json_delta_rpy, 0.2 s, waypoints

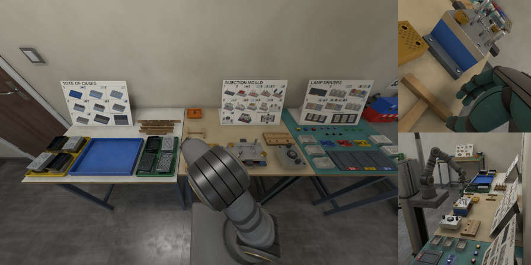R 354 94 49, 0 0 -100, 5 -100 0, 26, tips 13 20 104, 20 59 106, 5 59 105. Base. Head 0 48. Camera 18 159 675, 67 0 -74, 0 -100 0

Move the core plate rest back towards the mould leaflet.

{"arm": {"position": {"x": 7.5, "y": -0.2, "z": -10.2}, "thumb": {"thumb_x": 0.0, "thumb_y": -0.2, "thumb_z": 0.0}, "index": {"index_x": 0.0, "index_y": 0.2, "index_z": 0.0}, "middle": {"middle_x": 0.0, "middle_y": -0.2, "middle_z": 0.5}}, "base": {"forward": 0.0, "left": -0.1, "turn_left": 0.0}, "head": {"pan": 0.1, "tilt": 0.1}}
